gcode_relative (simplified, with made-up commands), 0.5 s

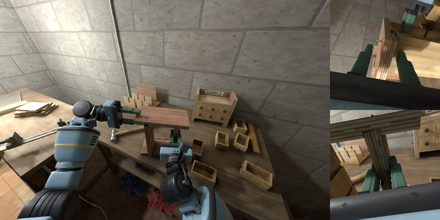R 539 -78 974, 99 -15 1, -15 -99 0, 18. L 562 78 1052, -14 -99 -10, 1 10 -100, 44. Base. Head -4 35. Camera 201 -7 1331, 82 -6 -57, -7 -100 0

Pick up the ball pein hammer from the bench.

T1 G91 G1 X0.0 Y0.0 Z0.0 A0.0 B0.0 C0.0 S0.0
T2 G91 G1 X12.0 Y58.0 Z1.1 A2.6 B-2.3 C-2.0 S43.6
